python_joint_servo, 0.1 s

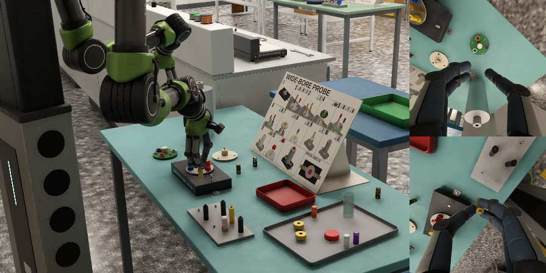R joints -37 -22 105 -17 -45 -154, 328 -60 891, 0 0 -100, -94 -33 0, 1, tips 0 -9 145, 12 8 146, -12 10 147. L joints 5 5 95 -41 -104 -89, 477 326 988, 0 0 -100, -26 97 0, 25, tips 0 22 146, 12 -20 147, -12 -20 147. Torso joints 816. Base. Camera -549 -1254 1511, 56 75 -34, 79 -61 -5
right.servo_j([-0.654, -0.389, 1.830, -0.292, -0.789, -2.688])
right.gripper.move(0.001)
right.move_thumb(0.000, -0.009, 0.145)
right.move_index(0.012, 0.008, 0.146)
right.move_middle(-0.012, 0.010, 0.147)
left.servo_j([0.089, 0.093, 1.657, -0.712, -1.819, -1.555])
left.gripper.move(0.025)
left.move_thumb(0.000, 0.022, 0.146)
left.move_index(0.012, -0.020, 0.147)
left.move_middle(-0.012, -0.020, 0.147)
torso.move(0.816)
base.move(0.000, 0.000, 0.000)

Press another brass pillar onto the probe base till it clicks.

right.servo_j([-0.675, -0.235, 1.732, -0.279, -0.845, -2.706])
right.gripper.move(0.000)
right.move_thumb(0.000, 0.001, 0.140)
right.move_index(0.012, 0.000, 0.143)
right.move_middle(-0.012, 0.001, 0.143)
left.servo_j([0.089, 0.092, 1.659, -0.712, -1.819, -1.555])
left.move_index(0.012, -0.021, 0.147)
left.move_middle(-0.012, -0.021, 0.147)
